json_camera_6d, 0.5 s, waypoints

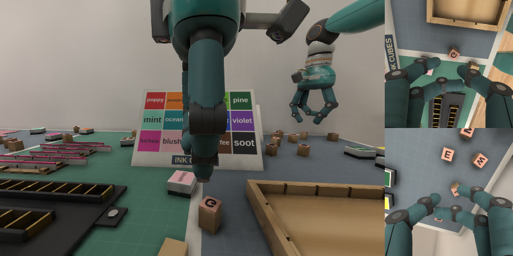R 360 -30 430, 0 98 18, -31 -17 94, 7, tips 0 -21 146, 12 20 147, -12 -13 126. L 9 25 138, 0 98 19, -2 19 -98, 7, tips 0 21 146, 12 -20 146, -12 13 126. Base. Camera 125, 0 -98 -19
{"right": {"position": [0.360, -0.030, 0.430], "rotation": [-0.951, 0.053, -0.306, -0.310, -0.171, 0.935], "gripper": 0.007, "thumb": [0.000, -0.021, 0.146], "index": [0.012, 0.020, 0.147], "middle": [-0.012, -0.013, 0.126]}, "left": {"position": [0.009, 0.025, 0.138], "rotation": [1.000, 0.002, -0.018, -0.018, 0.194, -0.981], "gripper": 0.007, "thumb": [0.000, 0.021, 0.146], "index": [0.012, -0.020, 0.146], "middle": [-0.012, 0.013, 0.126]}, "base": [0.000, 0.000, 0.000]}

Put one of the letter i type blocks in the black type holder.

{"right": {"position": [0.369, -0.012, 0.451], "rotation": [-0.967, 0.043, -0.252, -0.256, -0.184, 0.949], "gripper": 0.007, "thumb": [0.000, -0.020, 0.146], "index": [0.012, 0.019, 0.147], "middle": [-0.012, -0.013, 0.127]}, "left": {"position": [0.011, 0.050, 0.135], "rotation": [0.995, 0.019, -0.093, -0.095, 0.194, -0.976], "gripper": 0.008, "thumb": [0.000, 0.021, 0.146], "index": [0.012, -0.020, 0.147], "middle": [-0.012, 0.013, 0.126]}, "base": [0.000, 0.000, 0.000]}
